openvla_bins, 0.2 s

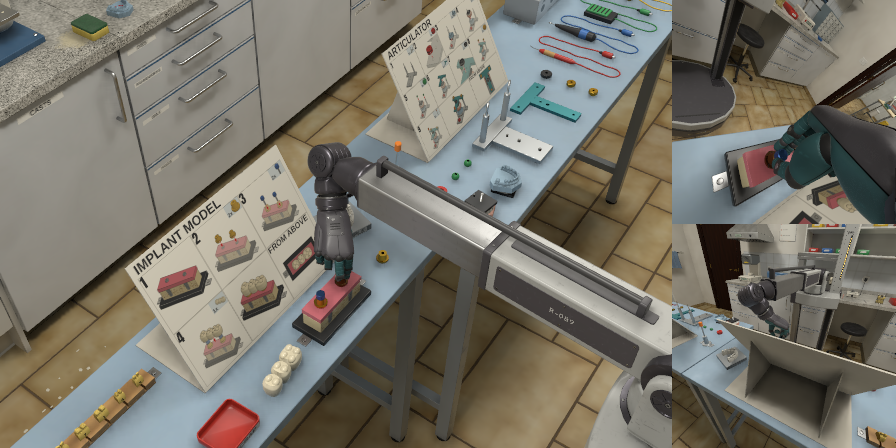R 13 94 1656, 0 69 72, 9 72 -69, 9, tips 14 36 121, 23 59 122, 7 61 124, -8 28 64, -17 31 56. Base. Camera 2227, -1 -70 -71

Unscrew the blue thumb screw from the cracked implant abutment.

128 128 128 128 128 128 0 129 124 130 128 128 128 128 131 129 128 128 128 128 128 128 128 128 128
